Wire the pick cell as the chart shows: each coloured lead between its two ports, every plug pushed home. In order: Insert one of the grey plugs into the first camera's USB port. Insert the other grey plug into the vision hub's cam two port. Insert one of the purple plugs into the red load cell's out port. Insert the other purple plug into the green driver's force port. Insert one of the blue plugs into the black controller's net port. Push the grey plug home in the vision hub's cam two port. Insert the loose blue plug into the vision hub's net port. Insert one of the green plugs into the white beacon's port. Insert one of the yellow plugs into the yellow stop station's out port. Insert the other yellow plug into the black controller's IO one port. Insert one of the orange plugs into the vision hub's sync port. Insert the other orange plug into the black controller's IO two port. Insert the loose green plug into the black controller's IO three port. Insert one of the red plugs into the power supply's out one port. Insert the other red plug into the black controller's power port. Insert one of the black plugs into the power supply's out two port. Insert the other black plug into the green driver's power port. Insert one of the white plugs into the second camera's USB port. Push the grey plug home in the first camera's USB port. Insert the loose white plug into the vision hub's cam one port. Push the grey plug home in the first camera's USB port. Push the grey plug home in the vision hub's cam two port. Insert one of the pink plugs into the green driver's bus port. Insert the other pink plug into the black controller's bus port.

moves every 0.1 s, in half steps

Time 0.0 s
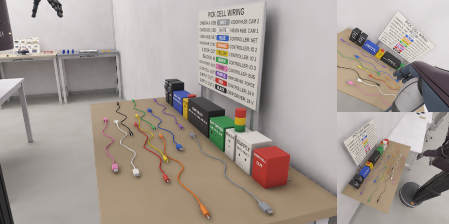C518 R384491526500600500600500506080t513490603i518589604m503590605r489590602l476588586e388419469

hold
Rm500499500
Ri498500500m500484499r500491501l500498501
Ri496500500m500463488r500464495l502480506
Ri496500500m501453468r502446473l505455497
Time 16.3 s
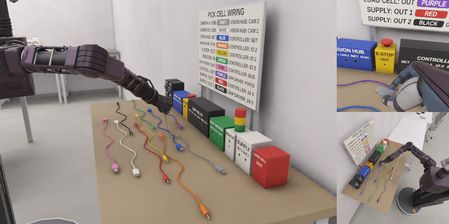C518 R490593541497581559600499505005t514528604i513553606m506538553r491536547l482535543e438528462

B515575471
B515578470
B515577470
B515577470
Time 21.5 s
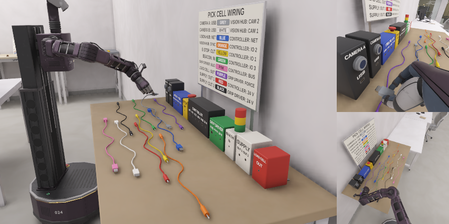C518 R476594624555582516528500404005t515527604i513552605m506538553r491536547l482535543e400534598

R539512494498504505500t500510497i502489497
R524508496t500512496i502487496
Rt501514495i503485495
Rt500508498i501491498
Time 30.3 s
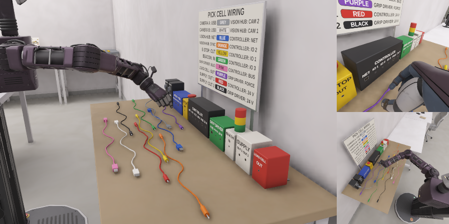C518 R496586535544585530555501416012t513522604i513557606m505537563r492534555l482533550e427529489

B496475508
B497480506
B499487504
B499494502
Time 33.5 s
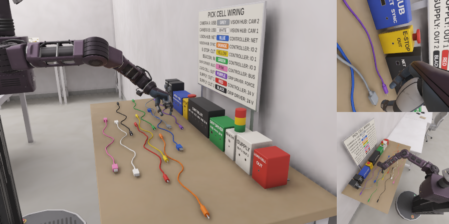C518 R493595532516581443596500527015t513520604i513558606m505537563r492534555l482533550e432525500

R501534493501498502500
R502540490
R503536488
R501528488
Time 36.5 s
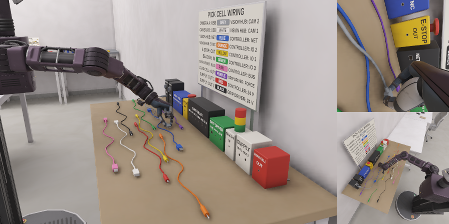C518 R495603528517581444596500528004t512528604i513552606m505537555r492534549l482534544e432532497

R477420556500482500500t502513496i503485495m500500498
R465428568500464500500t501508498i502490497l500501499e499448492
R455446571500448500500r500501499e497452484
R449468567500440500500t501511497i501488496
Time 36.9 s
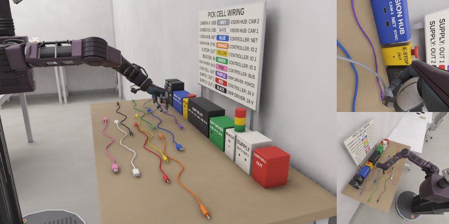C518 R490590540528581448588500547005t513527604i513552606m505537553r492535548l482535543e432523496

R447484568500436500500t502513496i502486495
R447496568500436500500t502515495i503485494r499501499
R447510568500436500500t502517494i503483493
R453518561500442500500t502519493i502482493
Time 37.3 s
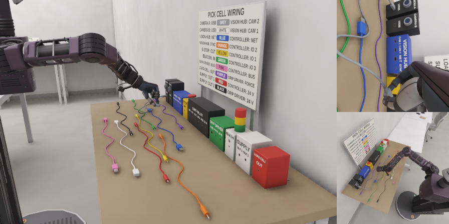C518 R481589553547581464561500579005t513527604i514551605m505537553r491536547l482535543e432521492

R460520549501452502500t502520492i502481492e500506496
R475514531501468502500e501504502
R485506516t502517494i503484494
Rt502510497i502489497
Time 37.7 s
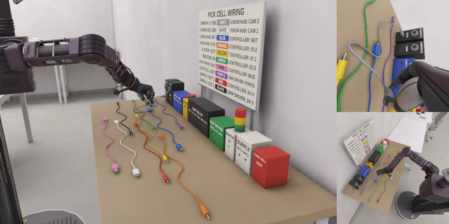C518 R476592560553581476541500591004t512527604i513551605m505537553r491536547l482535543e432522492

Rt502509497i501491497
Rt502509498
hold
hold
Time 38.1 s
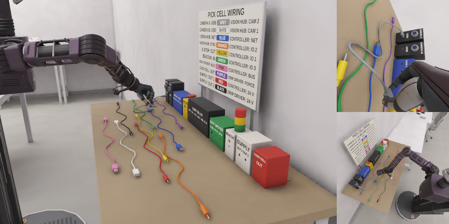C518 R476592560553581476541500591005t513526605i513551605m505537553r491536547l482535543e432522492

hold
B500498502
B500492508
B500483518
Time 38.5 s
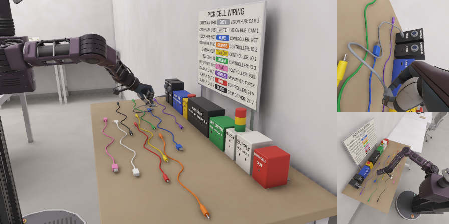C518 R476592561553581476540500592005t513526605i513551605m505537553r491536547l482535543e432522492

B500473528
B500464537
B500457545
B500449553
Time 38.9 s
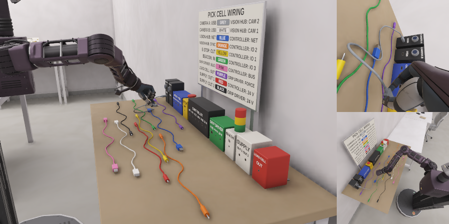C518 R477592563555581482531500595005t513526605i513551605m505537553r491536547l482535543e441522490

B501443559
B502439564
B502436567
B502433570
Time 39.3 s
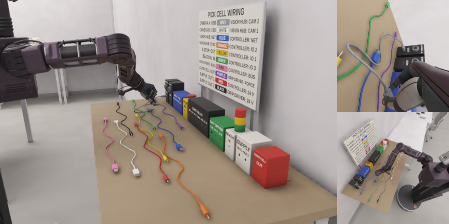C518 R479592567558581492514500599005t513526605i513551605m505537553r491536547l482535543e456522489

B502433569
B502435568
B502436567
B502440563
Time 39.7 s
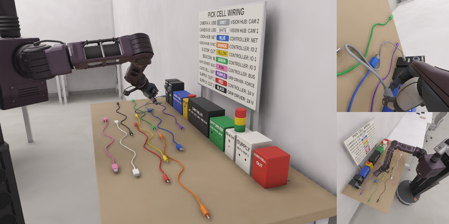C518 R481592572558581504494500600005t513526605i513551605m505537553r491536547l482535543e473522491

B501444558
R498500501t500510497i501491498 B501451551
B500459544
B500466536
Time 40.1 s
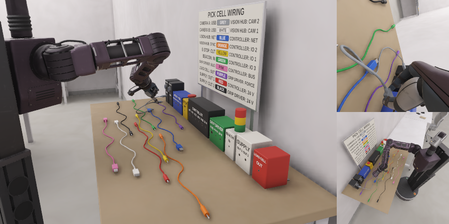C518 R481592576557581512479500598005t512527605i513552606m505537553r491536547l482535543e486522496

B500475527
B500484517
hold
hold
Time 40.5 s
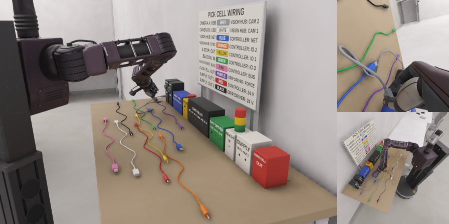C518 R481592578556581515474500596005t512527604i513552606m505537553r491536547l482535543e490522498

hold
R508502503502502499500 B500499501
R522508505504504498500
R535514510506506499500
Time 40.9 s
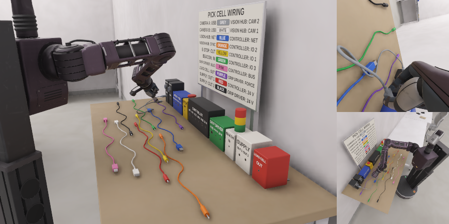C518 R483592579557581516475499597005t512527604i513552606m505537553r491536547l482535543e491523497

R539516513506506499500
R532514512506506499500
R524510509505504498500t503509497
R512504503504502498500
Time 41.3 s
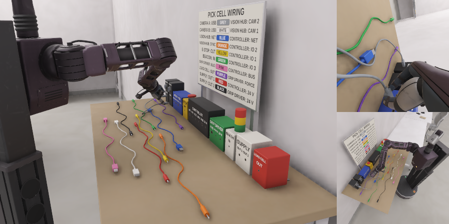C518 R489595581558580517478496597005t512527604i513552606m505537553r491536547l482535543e491527497

Rt502509497
Ri502490497
hold
hold
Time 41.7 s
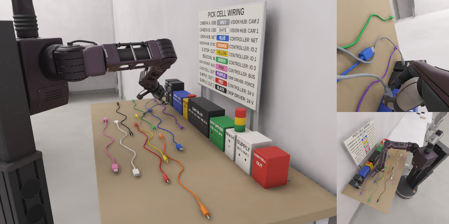C518 R490595581558580517478495598005t513527604i513552606m505537553r491536547l482535543e491527497

hold
hold
hold
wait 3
R503500503
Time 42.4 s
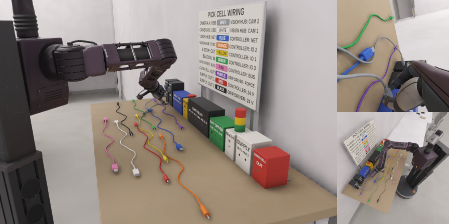C518 R490595581558580517478495598005t513527604i514552606m505537553r491536547l482535543e491527497

R511500504500498500500
R515502504502496499500
R517502503
R515502504503498501500
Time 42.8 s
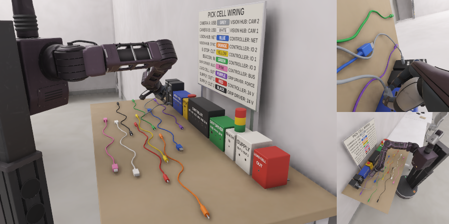C518 R493596582558579518477494597005t513527604i514552606m505537553r491536547l482535543e492528496

R515500504503498501500
R515500504
R515500504502496499500
R512500503
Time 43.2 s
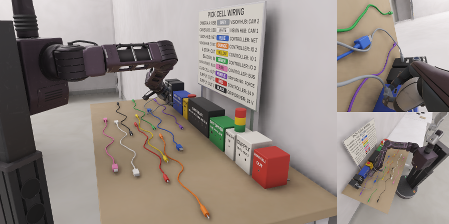C518 R496596583557580520475493597005t513527604i514552606m505537553r491536547l482535543e492529496

R508500503
R505498502
R505498502
R505498502
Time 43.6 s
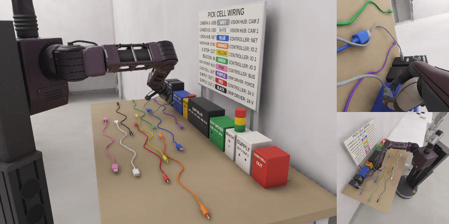C518 R498597584557580521474493596005t513527604i514552606m505537553r491536547l482535543e492529496

R505498502
R504498500t501510497i501489496
Rt500512496i501487495
Rt501514496i502486495
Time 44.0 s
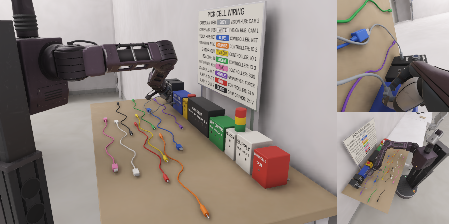C518 R499596584557580521474493596005t514527604i513551606m505537553r491536547l482535543e492529496

Rt501516495i503484494
Rt501518494i503483493
R504500500t502525490i504476489
R506500499497498499500t502526489i504475488
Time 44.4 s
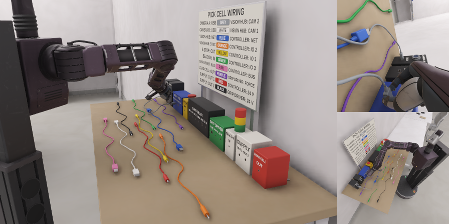C518 R499596584557580521474493596004t514527604i513551605m505537553r491536547l482535543e492529496

R510502498497494499500i505475488
R513500499497494499500
R514502498497494499500
R517502499497494497500
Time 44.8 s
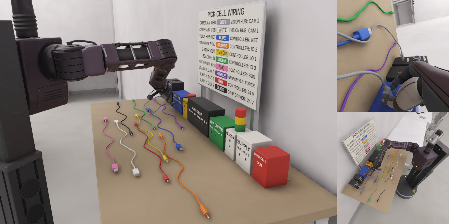C518 R499596584556580522470495595004t515528604i513551605m505537553r491536547l482535543e492528496

R519504498
R522502501499498498500t499525489
R524502500e503506497
R525502502e505510496
